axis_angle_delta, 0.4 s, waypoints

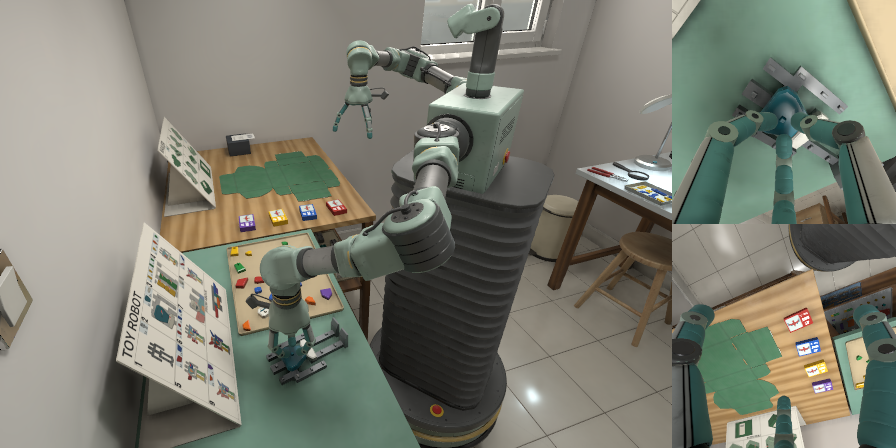R 441 -101 310, 0 0 -100, 0 100 0, 142, tips 0 -82 147, 71 41 147, -71 41 147. L 179 624 47, 0 0 -100, 68 -73 0, 17, tips 0 17 147, 14 -8 147, -15 -8 146. Base. Camera -230 1049 748, 47 -70 -54, -83 -55 -1

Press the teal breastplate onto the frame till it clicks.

right position: 0.0 -0.1 0.0
left position: 0.0 -0.1 -2.2; rotation: 0.84 0.50 -0.23 0.1; gripper: 1.8; thumb: 0.0 0.0 0.0; index: 0.0 0.0 0.0; middle: -0.1 0.0 0.0
base: 0.0 0.0 0.0
